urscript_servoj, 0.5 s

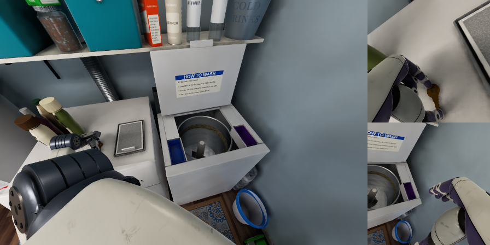R joints 164 11 -93 85 126 -97 76, 308 50 1662, 0 0 -100, 100 0 0, 96, tips 15 -12 123, 21 106 124, 4 106 125, -13 107 122, -28 104 102. L joints -37 18 65 109 38 -65 12, 177 661 1041, 7 -2 -100, -54 -84 -2, 27, tips 14 -16 124, 15 -70 125, 6 -45 63, -10 -43 56, -22 -42 51. Torso joints 935. Base. Head 33 47. Camera 117 43 1646, 57 37 -73, 54 -84 0
servoj([2.8695, 0.1834, -1.6175, 1.4875, 2.2066, -1.6940, 1.3296]) # right
rq_move(0) # right
set_thumb([0.015, -0.012, 0.123]) # right
set_index([0.021, 0.106, 0.124]) # right
set_middle([0.004, 0.106, 0.125]) # right
set_ring([-0.013, 0.107, 0.122]) # right
set_little([-0.028, 0.104, 0.102]) # right
servoj([-0.6392, 0.3159, 1.1276, 1.9065, 0.6589, -1.1300, 0.2101]) # left
rq_move(182) # left
set_thumb([0.014, -0.016, 0.124]) # left
set_index([0.015, -0.070, 0.125]) # left
set_middle([0.006, -0.045, 0.063]) # left
set_ring([-0.010, -0.043, 0.056]) # left
set_little([-0.022, -0.042, 0.051]) # left
set_torso([0.935])
set_base([0.000, 0.000, 0.0000])
set_head([0.5703, 0.8217])

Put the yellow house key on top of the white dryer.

servoj([2.8692, 0.1824, -1.6176, 1.4865, 2.2066, -1.6941, 1.3293]) # right
servoj([-0.6391, 0.3165, 1.1277, 1.9065, 0.6590, -1.1313, 0.2109]) # left
rq_move(175) # left
set_thumb([0.015, -0.017, 0.124]) # left
set_index([0.015, -0.079, 0.125]) # left
set_middle([0.006, -0.043, 0.074]) # left
set_ring([-0.010, -0.042, 0.063]) # left
set_little([-0.021, -0.040, 0.059]) # left
set_base([0.000, 0.000, 0.0003])
